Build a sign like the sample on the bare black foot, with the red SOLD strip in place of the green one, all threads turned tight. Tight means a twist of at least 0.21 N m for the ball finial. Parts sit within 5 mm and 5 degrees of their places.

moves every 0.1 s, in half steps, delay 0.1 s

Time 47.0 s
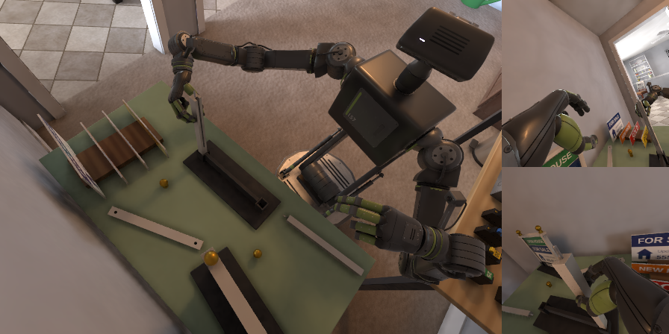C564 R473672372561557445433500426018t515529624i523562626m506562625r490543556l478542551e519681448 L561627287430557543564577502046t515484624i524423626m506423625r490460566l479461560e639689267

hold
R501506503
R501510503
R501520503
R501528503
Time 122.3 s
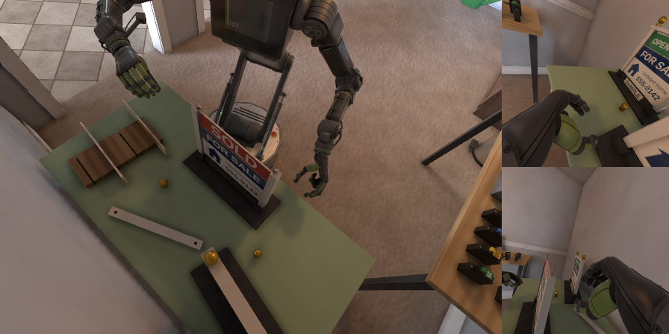C564 R442656382561563451512432428035t515522624i520571625m504572625r488572622l473574609e391663493 L566714333430557456439485578046t515484624i524422626m506422625r490460566l479461559e618693441

R481532514485506504500
R492516504492502502500
R499508502
hold
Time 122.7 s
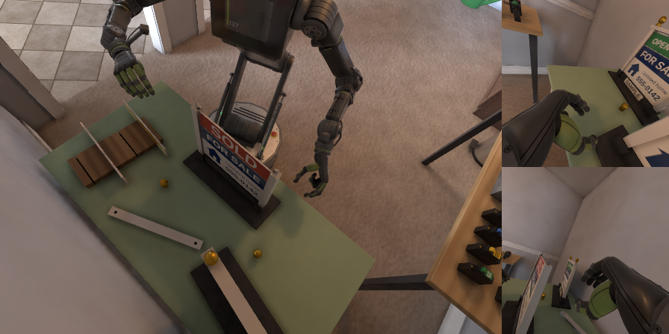C564 R437662385555558440512423437035t515522624i520571625m504572625r488572622l473574609e397671500 L566714333430557456439485578046t515484624i524422626m506422625r490460566l479461559e618693441

hold
R500502500
hold
B504502500
B514508500
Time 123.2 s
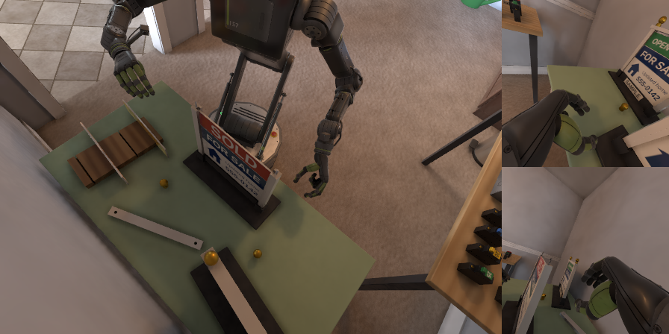C564 R437662385555558440512423437035t515522624i520571625m504572625r488572622l473574609e397671500 L566714333430557456439485578046t515484624i524422626m506422625r490460566l479461559e618693441

B527515501
B539521501
B546524501
B546525501
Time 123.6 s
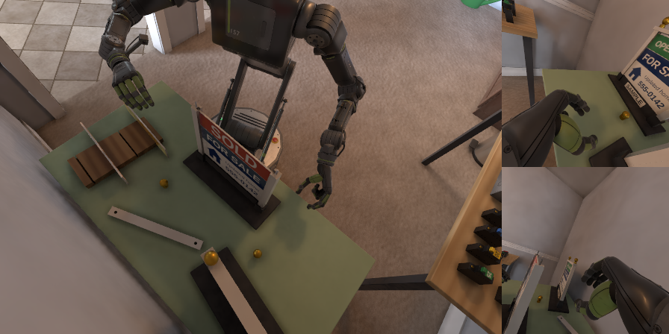C564 R438662371556558440512423437035t515522624i520571625m504572625r488572622l473574609e398672488 L568714318431557456439485578046t515484624i524422626m506422625r490460566l479461559e619694429

B539522502
B528516501
B514508500
hold
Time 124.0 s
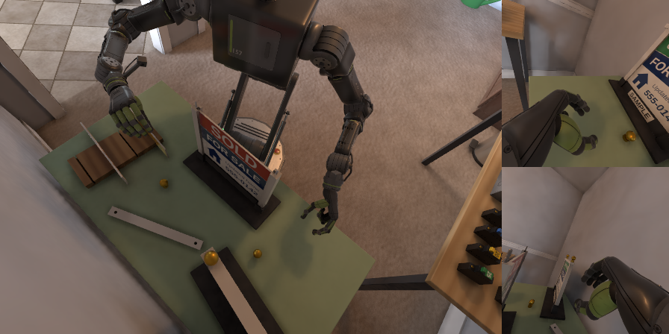C564 R441663351556558441513424436035t515522624i520571625m504572625r488572622l473574609e400671468 L571716299431557457439485577046t515484624i524422626m506422625r490460566l479461559e621693411

hold
hold
hold
hold
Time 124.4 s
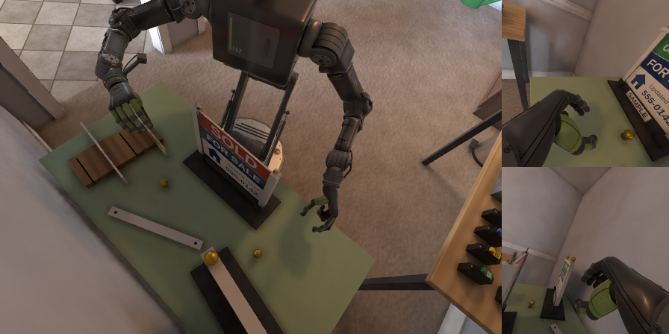C564 R440662354556558440512423437035t515522624i520571625m504572625r488572622l473574609e400671468 L570714302431557456439485578046t515484624i524422626m506422625r490460566l479461559e621693410

hold
hold
hold
hold
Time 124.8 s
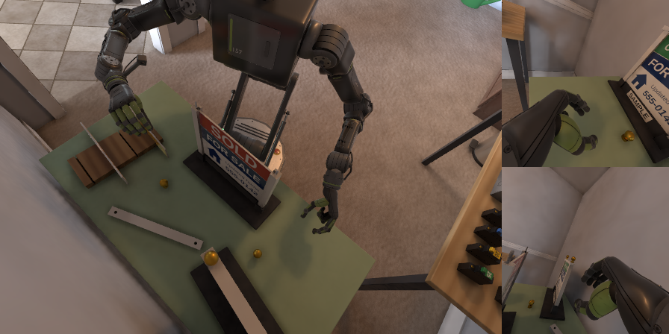C564 R441662353556558441512423437035t515522624i520571625m504572625r488572622l473574609e400671468 L570714301431557456439485578046t515484624i524422626m506422625r490460566l479461559e621693410

R497510493502502501500t500498500i501503500m500503500r500503500l500503500
R492518483505504503500t500486500i501515500m500514500r500513500l500514500
R487532465511508505500t500478500i500522500m500522500r500519501l500519499
R483546450517512507500r500517500
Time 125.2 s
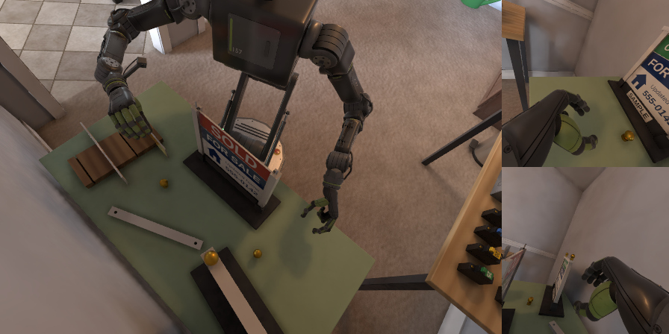C564 R440665350554560441512425435052t515514624i521581626m504581625r488580622l473584609e400671467 L570714301431557456439485578046t515484624i524422626m506422625r490460566l479461559e621693410

R479562438524516511500r500511499
R480570429527518513500r500505499l500503499
R482574426529522514500
R485576425529524514500
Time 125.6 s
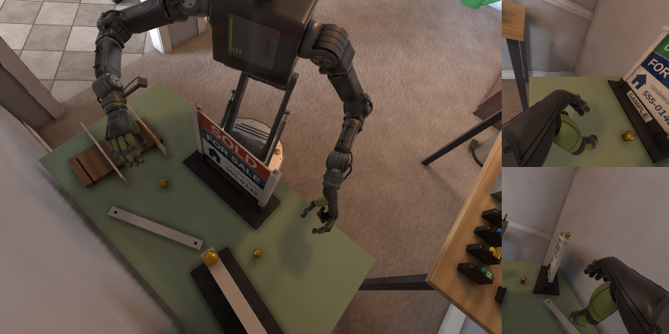C564 R435679336542574448509439421079t515500624i521594625m504594625r488595621l473595607e396665455 L570714301431557456439485578046t515484624i524422626m506422625r490460566l479461559e621693410

R488576425531526515500
R492578425532526517500
R496580423532528517500
R500580423532528517500
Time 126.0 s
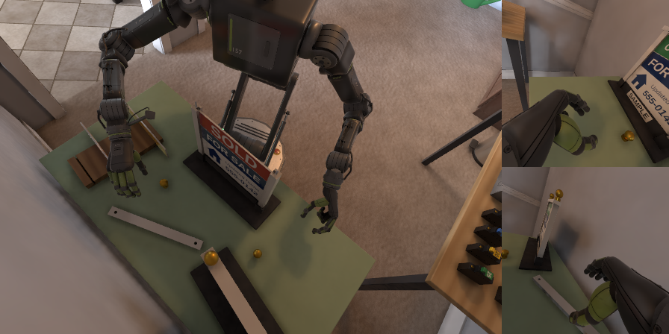C564 R433696321525589462499460408080t515499624i521594625m504594625r488595621l473596607e400670437 L570714301431557456439485578046t515484624i524422626m506422625r490460566l479461559e621693410

R505582424534528518500
R510582427535530516500
R515582433533528515500
R519578443531524515500
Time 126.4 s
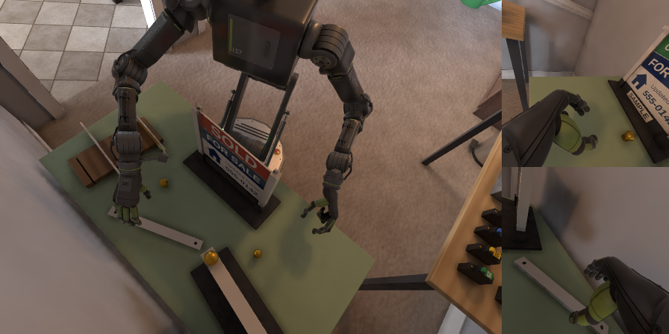C564 R433714305508598483483484403080t515499624i521594625m504594625r488595621l473596607e413675415 L570715301431557456439485578046t515484624i524422626m506422625r490460566l479461559e621693410

R517570461523518513500
R514558478514512507500
R508540491507508504500
R504524498
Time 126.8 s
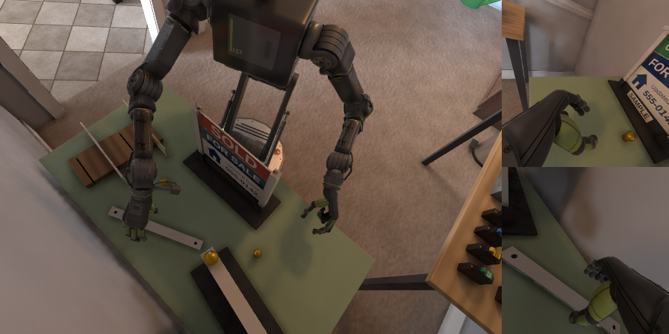C564 R436727298500600498472498404080t515499624i521594625m504594625r488595621l473596607e429674399 L570715301431557456439485578046t515484624i524422626m506422625r490460566l479461559e621693410

R501512503500500500500
hold
R499502502
hold
R502504501t500507500i500493500m500494500r500493500l500495502
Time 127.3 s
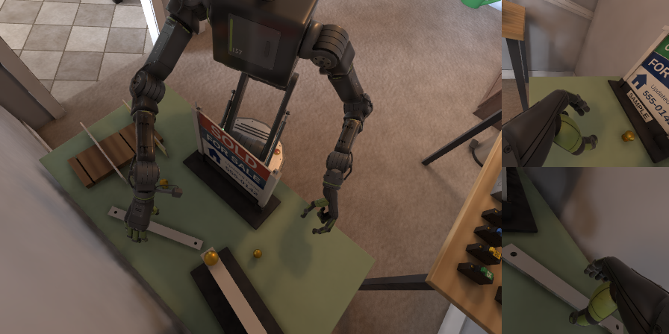C564 R436730298499600498472498404080t515499624i521594625m504594625r488595621l473596607e431674398 L570715301431557456439485578046t515484624i524422626m506422625r490460566l479461559e621693410

R504512505500498500500t500513500i500487500m500488500r500487500l500489502
R506526506t500513500i500487500m500488500r500488500l500489502
R504538505503498499500t500512500i500488500m500488500r500488500l500487500
R503544502t500511500i500488500m500488500r500488500l500488500
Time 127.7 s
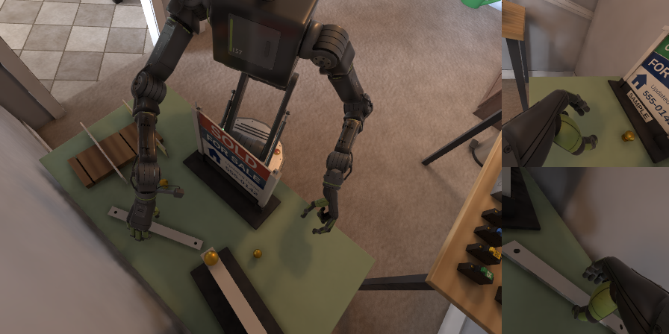C564 R437733299499600499473498404055t515512624i521581625m504582625r488582621l473584609e432675398 L570715301431557456439485578046t515484624i524422626m506422625r490460566l479461559e621693410

R501538503t500510500i500488500m500488500r500488500l500488500
R501528503t500509500i500489500m500488500r500489500l500493500
R499514502t500509500i500495500m500495500r500495500l500495500
R499506502t500498500i500499500r500495500l500495500
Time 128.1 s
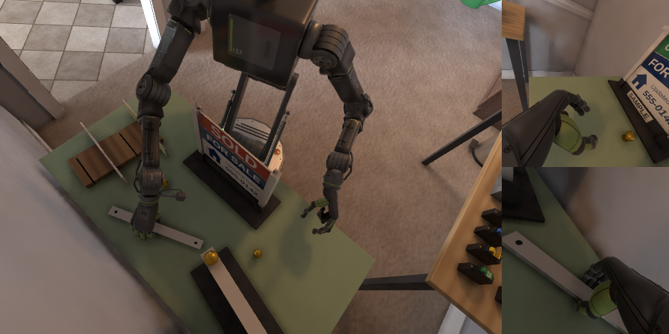C564 R438740299499600500473499404030t515523624i521568626m504567625r488568622l473571609e435677397 L570715301431557456439485578046t515484624i524422626m506422625r490460566l479461559e621693410

Rt501511497i500493498m500498499r500496500l500495500
Rt503524492i500486496m500494498
Rt504534487i500482494m500492497r500496499
Rt503532488r500495498
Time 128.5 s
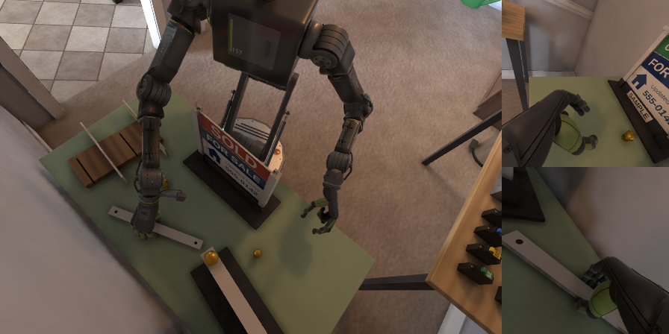C564 R438740299499600500473499404027t515525624i521567625m504567625r488565622l473566609e435677397 L570715301431557456439485578046t515484624i524422626m506422625r490460566l479461559e621693410

Rt503532488i499480494m500490497l500497500
Rt502531489m500491497
R499498502t502529490i499482494r501496499
R499494502t501525492i499484495m500493498r501497499
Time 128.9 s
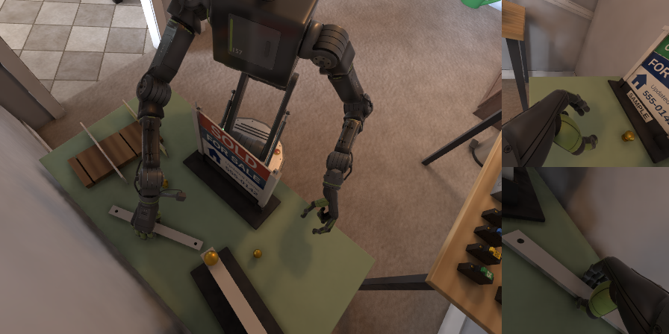C564 R438740299499600499473499404026t515525624i521567626m504566625r487565621l473563609e435677397 L570715301431557456439485578046t515484624i524422626m506422625r490460566l479461559e621693410

R501484503t501521494i499487496m500495498
R504470505t500518495i500488497r500498499
R514456512t500516496i500490497m500496499e472490510
R527444520t500515496r500499500
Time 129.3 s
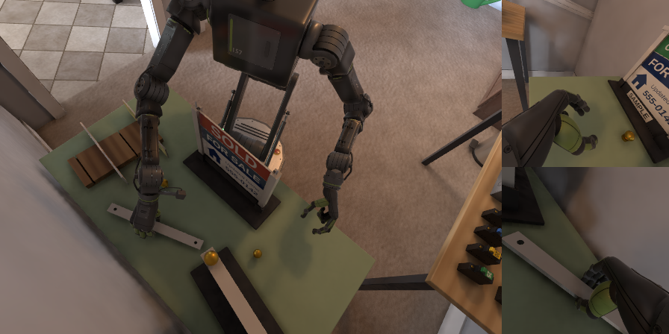C564 R438736300499600499473499404027t515525624i521567626m504566625r488565621l473562609e433677398 L570715301431557456439485578046t515484624i524422626m506422625r490460566l479461559e621693410

R542434530500498500500t500516496
R552426537t500518495i500489497
R559422541t501521494i500487496m501495498r500497499
R559418544m501494498
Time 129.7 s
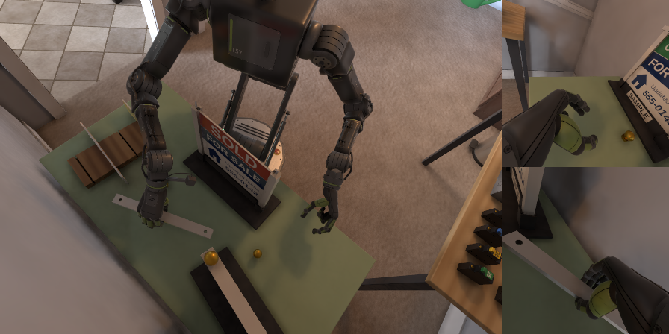C564 R448721306499600499474499404027t515524624i521567625m504566625r488566622l473562609e427676402 L570715301431557456439485578046t515484624i524422626m506422625r490460566l479461559e621693410

R559416544t501522494
R558416543500504500500i499487496e497478486
R556414542500506500500e503472478
R552410541501508498500
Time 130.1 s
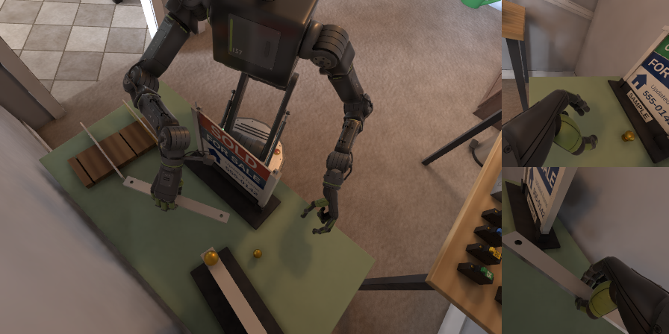C564 R461702315499600498472498404027t515525624i521566625m504566625r487565621l473562609e425674402 L570715301431557456439485578046t515484624i524422626m506422625r490460566l479461559e621693410

R548406539501512498500
R544404539501516498500e520458458
R544404539500516500500e514434454
R544406539502518501500e510410452
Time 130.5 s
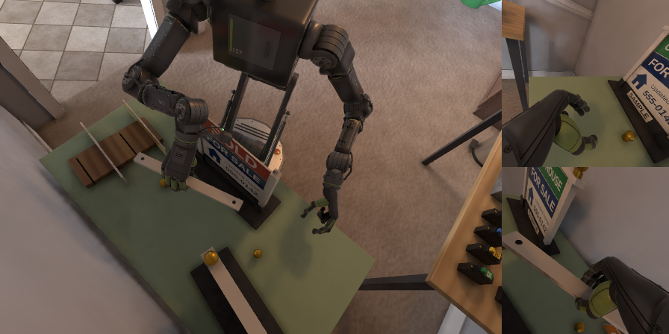C564 R471682323500600499463499407027t515525624i521566625m504566625r487565621l473562609e428668396 L570715301431557456439485578046t515484624i524422626m506422625r490460566l479461559e621693410

R550408540502518501500e515398452
R557412545501518498500e523388455
R561418545501516498500e522372464
R564422548500514500500e527352474 Le503498499
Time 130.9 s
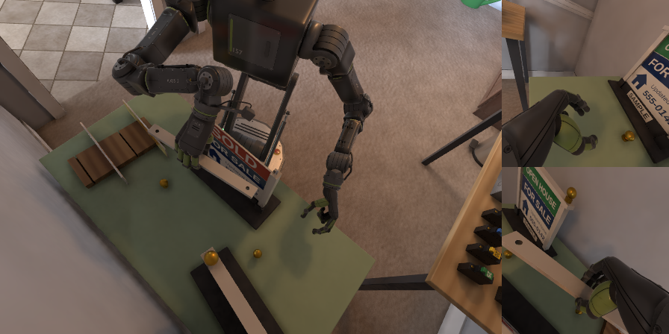C564 R482663332499600499451499413027t515525624i521566625m504566625r487565621l473562609e430648386 L570715301431557456439485578046t515484624i524422626m506422625r490460566l479461559e621693410

R566426549502514501500e540350483
R566432549503514499500e552360494
R559448544501514498500e550394500
R548468536500512500500e547426502
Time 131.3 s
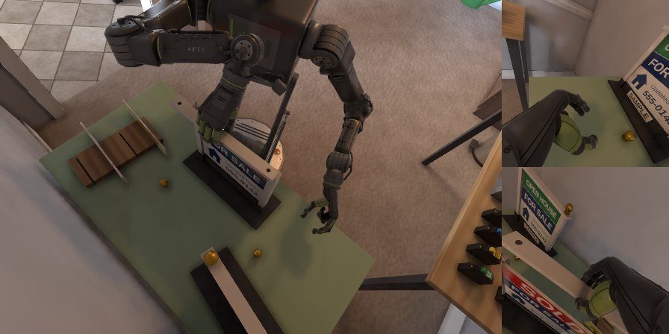C564 R495649340498600499443499418027t515525624i521566625m504566625r487565621l473562609e438618383 L570715301431557456439485578046t515484624i524422626m506422625r490460566l479461559e621693410

R532494524500506500500e532456502
R517512514501502498500e518476502
R504520508501502498500e506488502
R501516503e503490502
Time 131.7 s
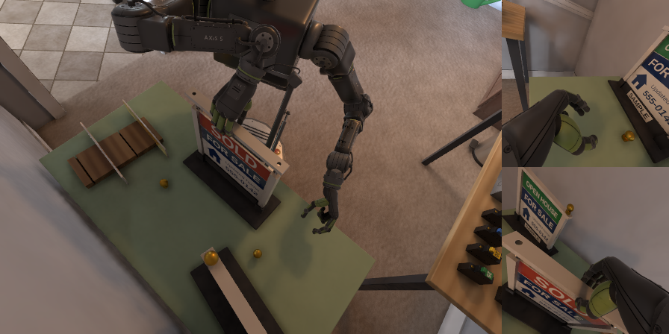C564 R503647346499600500438499421027t515525624i521566625m504566625r487565621l473562609e444608383 L570715301431557456439485578046t515484624i524422626m506422625r490460566l479461559e621694410

R499510502e503492502
hold
hold
hold
R499502502
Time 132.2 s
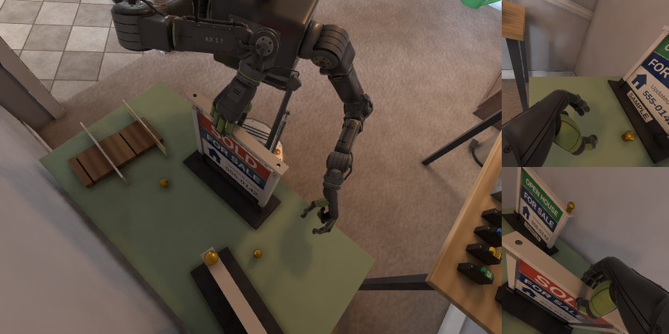C564 R503648346499600500438499422027t515525624i521566625m504566625r487565621l473562609e444607383 L570715301431557456439485578046t515484624i524422626m506422625r490460566l479461559e621694410

R500506500e504484505
R501510498e504482505
R499512497497500501500e504484505
R500514500e504486505
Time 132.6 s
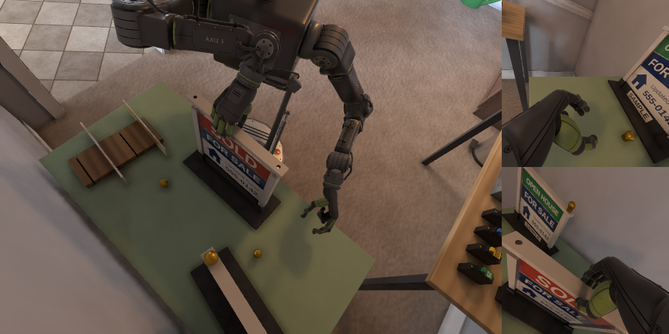C564 R503650345499600500438499421027t515525624i521566625m504566625r487565621l473562609e445605384 L570714301431557456439485578046t515484624i524422626m506422625r490460566l479461559e621693410

R499514502e501486506
R499510502e501484506
R499508502e504484505
Re502488504
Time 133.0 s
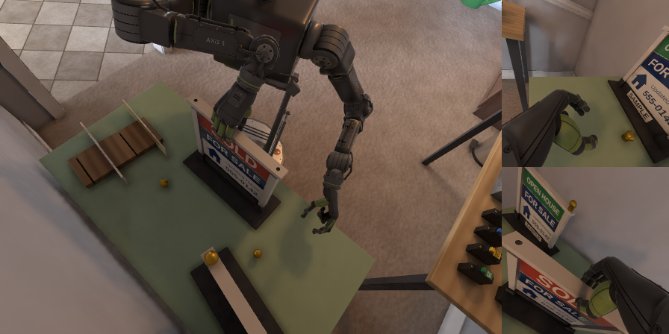C564 R503652345499600499438498421027t515525624i521566625m504566625r487565621l473562609e445603385 L570714301431557456439485578046t515484624i524422626m506422625r490460566l479461559e621693410

hold
hold
R498504503e502490504
R498506503e503484507
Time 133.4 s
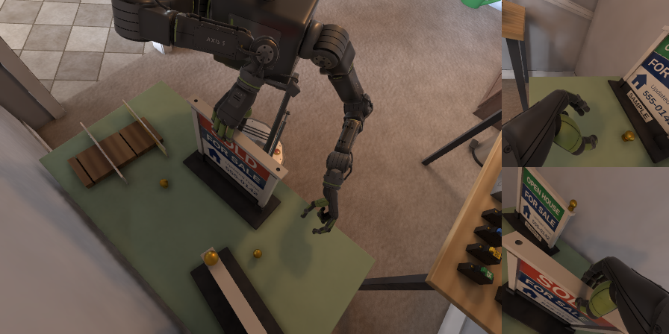C564 R504652345499600499438498421027t515525624i521566625m504566625r487565621l473562609e445602385 L570715301431557456439485578046t515484624i524422626m506422625r490460566l479461559e621693410

R498510503e503484507
R498514503e501488506
R496514502e501494503
R499514502
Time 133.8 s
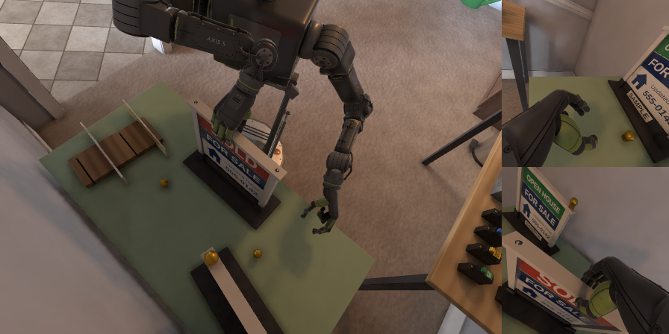C564 R503655345499600499438498421027t515525624i521566625m504566625r487565621l473562609e446600386 L570715301431557456439485578046t515484624i524422626m506422625r490460566l479461559e621693410

R499512502501498498500
R499508502
hold
hold
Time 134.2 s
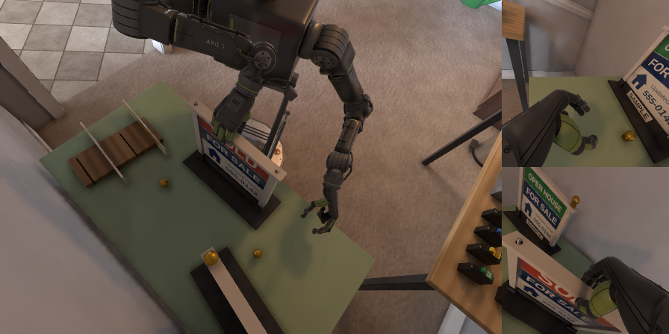C564 R503656345499600499439499421027t515525624i521566625m504566625r487565621l473562609e445600386 L570715301431557456439485578046t515484624i524422626m506422625r490460566l479461559e621693410

Rt500511498i500493499m500497499r500498500 L492502497502504497500t500512501i500489500m500488500
Rt501500500i500499500m500499500r500499500 L482502491504512491500t500515501i500485500m500485500
Rt500498500i500502500m500502500r500502500l500502500 L467500481508522481500t500512500
R499502502t500496500i500504500m500505500r500505500l500505500 L454500472510532473500
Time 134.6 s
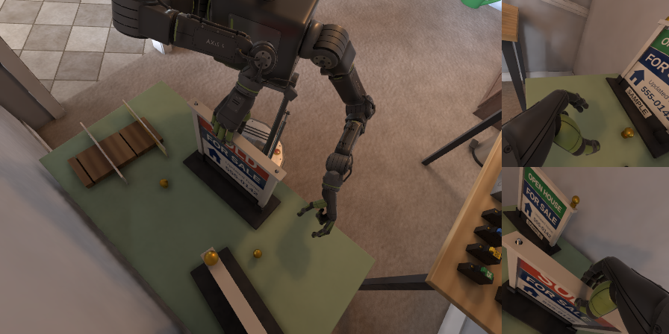C564 R503656345499600499439499421029t515523624i521567626m504566625r487565622l473563609e445600386 L568715299431561462443486581070t515496625i524410626m506410626r490460566l479461559e622692407

R499498502t500491500i500511500m500511500r500512500l501513501 L444502465513540466500
R496492502t500491500i500512500m500511500r500511500l500513500 L439502462515544462500
R496480502t500495500i500508500r500509500l500513500 L434500461517546461500
R496470502e502468516 L433502463517548461500
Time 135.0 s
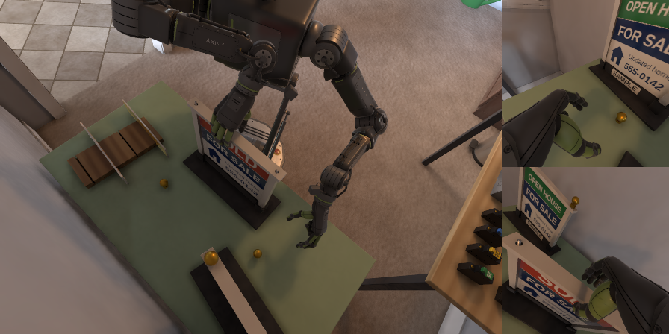C564 R503655345499600499439499421049t515514624i521579626m504578625r487577622l473576610e445600386 L556716293442581489467489594075t515498625i524407626m506408625r490460566l479461559e624683384

R491466503503492495500e488460526 L432502462517548461500
R485468504507484490500e465476527 L429500462517548461500
R473480504514472483500e438506524 L426500463517548461500
R466496504520462477500 L426504463515548462500
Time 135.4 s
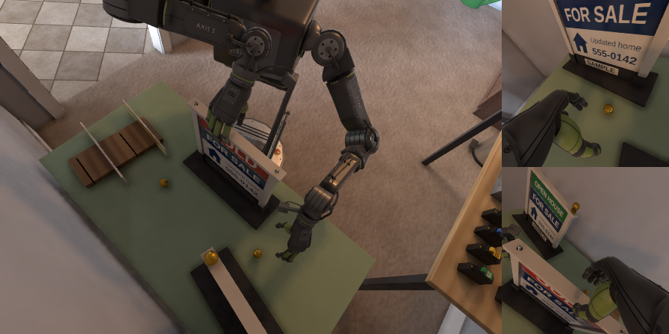C564 R501648345504600503446505416050t515514624i521580626m504579625r487580622l473582610e441595390 L542718285469594517498481598076t515498625i524407626m506408625r490460566l479461559e609679362

R459506504518456473500e409560521 L431508466513544463500
R459512504515452469500e410576524 L439514472512540467500
R458512506511452469500e416574533 L457520478509530475500
R458512506505452467500e424572538 L473524487504518483500
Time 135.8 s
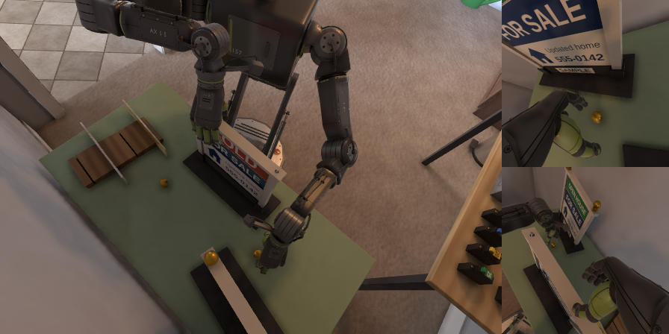C564 R493649346521596520480524405050t515514624i521580626m504579625r487580622l473582610e422606395 L529720279502595533522468592076t515498625i524407626m506408625r490460566l479461559e585673346

R457514507500452464500e430576545 L489524495500508493500
R457514507494454462500 L496518499
R454514508488460461500 L501512503500500500500
R451514508482464459500
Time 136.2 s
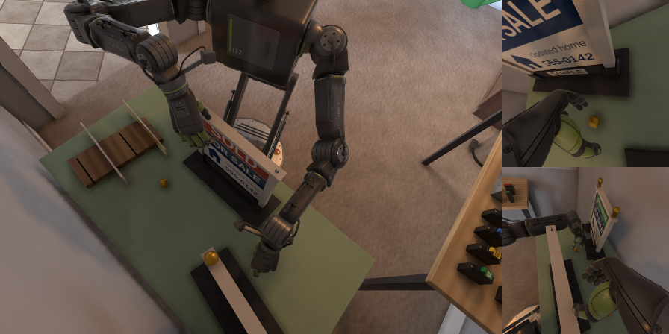C564 R484651347538588528520522404050t515514624i521580626m504579625r487580622l473582610e407623405 L527724277509594533526465590076t515498625i524407626m506408625r490460566l479461559e577671344

R448516509474468459500 L499502502
R446516510470472458500
R445518511464480460500
R443518513459488461500 L502500501
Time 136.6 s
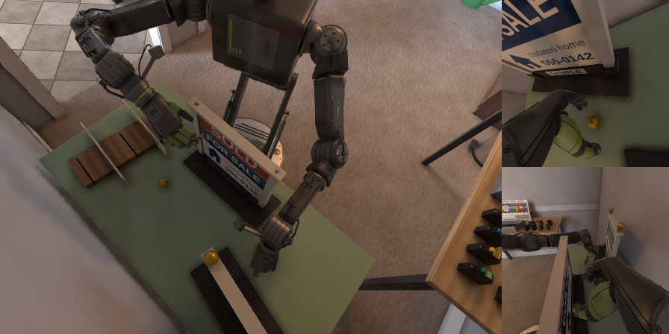C564 R473653348558578522543493410050t515514624i521580626m504579625r487580622l473582610e398641419 L527725277509594534526465590076t515498625i524407626m506408625r490460566l479461559e576671344

R442518515456498466500
R442520515452506471500
R443520517451516480500
R443520517451526487500
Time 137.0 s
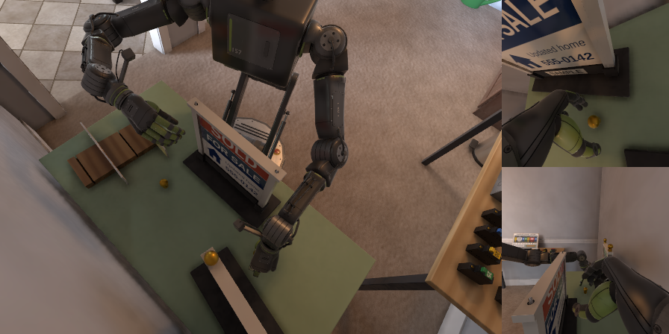C564 R461657350576565496535453419050t515514624i521580626m504579625r487580622l473582610e394656438 L527725277509594533526465590076t515498625i524407626m506408625r490460566l479461559e577671344

R444520516456532497500e500524594
R447520515461536505500e502510588
R452516514468536512500
R461514512476532515500
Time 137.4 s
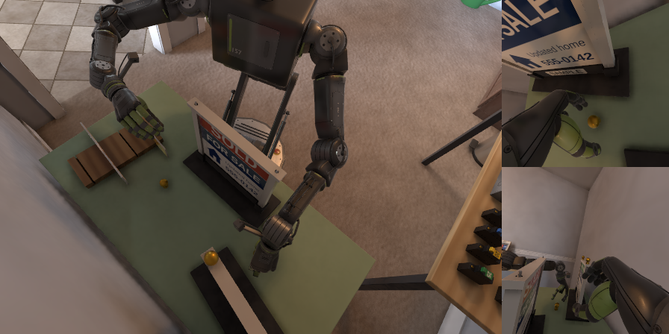C564 R448660352569558457516429431050t515514624i521580626m504579625r487580622l473582610e395662458 L527724277509594533526465590076t515498625i524407626m506408625r490460566l479461559e577671344

R475512510485524512500
R485508504492514509500
R493504503497506505500
R499502502499502502500
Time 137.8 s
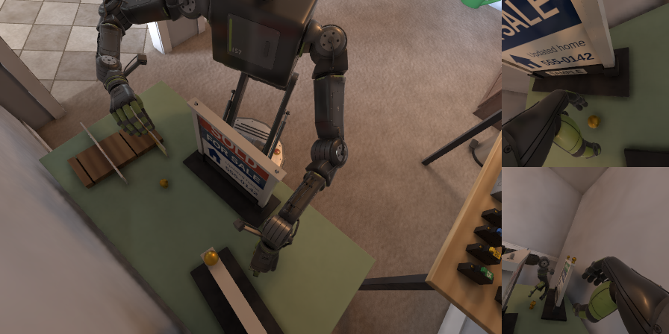C564 R441662352556558441512424437050t515514624i521580626m504579625r487580622l473582610e396662468 L527724277509594533526465590076t515498625i524407626m506408625r490460566l479461559e576671344

hold
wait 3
R503502502
R506502502
hold
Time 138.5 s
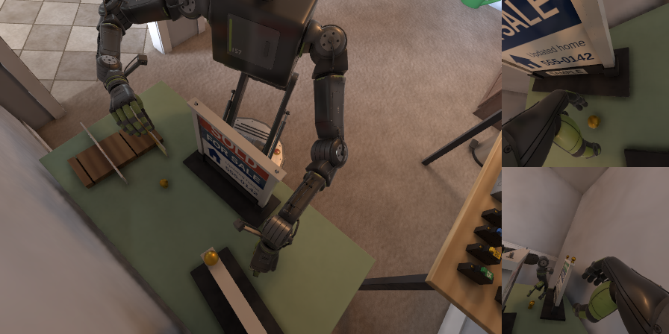C564 R442662352556558441512424437050t515514624i521580626m504579625r487580622l473582610e396662468 L527724277509594533526465590076t515498625i524407626m506408625r490460566l479461559e576671344

hold
R501502503
hold
L502508501t500489500i500510500m500512500
L504518501
